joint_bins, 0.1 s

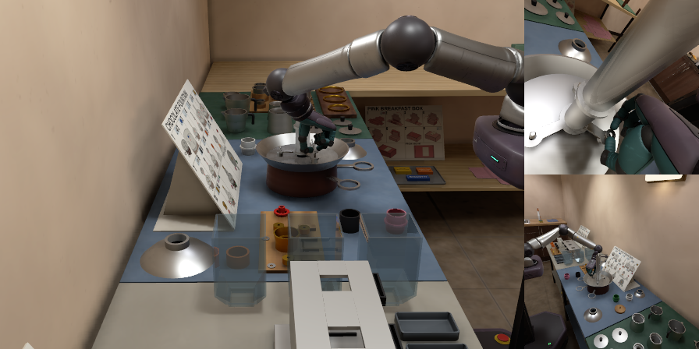R joints -21 72 -61 76 26 80 114, 510 -186 112, -2 -2 -100, -85 -52 2, 5, tips 17 32 106, 18 59 108, 6 44 68, -10 41 61, -22 40 55. Torso joints 689. Base. Camera 658 1208 642, 0 -92 -39, -100 1 -1

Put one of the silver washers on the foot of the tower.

128 128 128 128 128 128 128 6 128 128 128 128 128 128 128 128 128 128 128 128 128 128 128 128 128 128 128
